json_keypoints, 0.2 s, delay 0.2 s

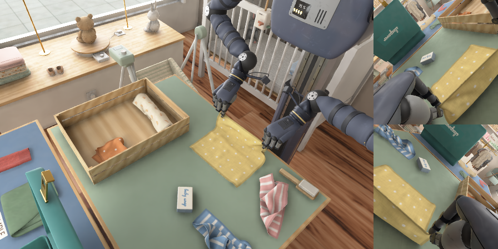R 268 -128 892, 14 1 -99, 98 13 14, 0, tips 10 40 124, 17 48 125, 7 45 63, -10 43 56, -22 42 51. L 262 81 893, 14 -5 -99, -96 24 -15, 0, tips 12 -40 125, 17 -51 126, 6 -45 63, -10 -43 56, -22 -41 51. Base. Camera 872 329 1604, -46 -51 -72, -76 65 3
{"right": {"points": [250.5, -129.4, 1011.1, 257.7, -129.2, 890.9, 277.4, -126.6, 893.8], "thumb": [9.7, 40.1, 124.1], "index": [17.1, 48.0, 124.6], "middle": [6.5, 44.8, 62.7], "ring": [-10.2, 42.9, 55.8], "little": [-21.9, 42.1, 51.0]}, "left": {"points": [244.7, 87.2, 1011.5, 252.4, 83.7, 891.4, 271.5, 78.9, 894.4], "thumb": [12.5, -40.4, 125.3], "index": [16.6, -51.0, 125.5], "middle": [6.3, -44.8, 62.9], "ring": [-10.4, -42.6, 56.0], "little": [-21.9, -41.5, 51.0]}, "base": [0.0, 0.0, 0.000]}

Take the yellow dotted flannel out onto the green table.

{"right": {"points": [315.1, -130.1, 1012.9, 303.3, -129.4, 893.1, 323.1, -126.5, 892.8], "thumb": [17.0, 58.5, 117.2], "index": [20.5, 30.2, 116.4], "middle": [6.5, 44.8, 62.6], "ring": [-10.3, 43.1, 55.5], "little": [-21.2, 41.2, 51.7]}, "left": {"points": [305.6, 86.6, 1012.7, 293.6, 83.8, 892.9, 313.0, 79.2, 892.7], "thumb": [16.7, -61.5, 117.5], "index": [20.7, -31.2, 116.4], "middle": [6.3, -44.6, 62.7], "ring": [-10.6, -42.9, 55.8], "little": [-21.3, -40.7, 51.3]}, "base": [-0.1, 0.0, 0.000]}
